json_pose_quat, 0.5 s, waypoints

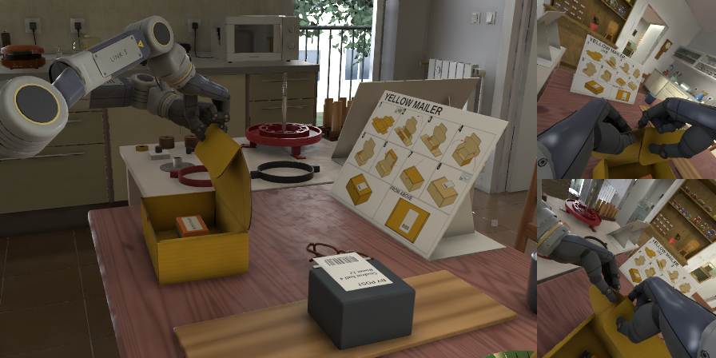R 682 66 966, 10 3 -99, 95 29 11, 10, tips 17 30 122, 16 67 124, 6 43 71, -10 40 63, -21 39 57. L 700 107 957, -6 -93 -37, -100 6 1, 0, tips 16 -38 125, 17 -50 123, 4 -51 124, -12 -52 121, -28 -52 109. Base. Camera 350 -1020 1219, 38 88 -30, 92 -39 1
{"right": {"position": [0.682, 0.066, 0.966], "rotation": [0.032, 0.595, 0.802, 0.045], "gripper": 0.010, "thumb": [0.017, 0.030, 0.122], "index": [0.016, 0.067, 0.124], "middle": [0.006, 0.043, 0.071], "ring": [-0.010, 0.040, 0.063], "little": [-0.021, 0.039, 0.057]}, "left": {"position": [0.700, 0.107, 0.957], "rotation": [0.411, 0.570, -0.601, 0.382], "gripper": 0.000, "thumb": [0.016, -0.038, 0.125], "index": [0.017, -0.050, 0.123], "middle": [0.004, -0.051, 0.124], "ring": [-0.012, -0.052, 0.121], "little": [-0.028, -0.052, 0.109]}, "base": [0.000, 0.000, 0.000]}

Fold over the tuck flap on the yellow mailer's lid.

{"right": {"position": [0.692, 0.061, 0.950], "rotation": [0.035, 0.595, 0.801, 0.049], "gripper": 0.000, "thumb": [0.018, 0.047, 0.118], "index": [0.018, 0.049, 0.120], "middle": [0.006, 0.044, 0.066], "ring": [-0.010, 0.041, 0.060], "little": [-0.021, 0.040, 0.054]}, "left": {"position": [0.699, 0.108, 0.955], "rotation": [0.410, 0.569, -0.601, 0.383], "thumb": [0.019, -0.071, 0.109], "index": [0.019, -0.037, 0.117], "middle": [0.005, -0.042, 0.119], "ring": [-0.012, -0.050, 0.120], "little": [-0.027, -0.052, 0.109]}}
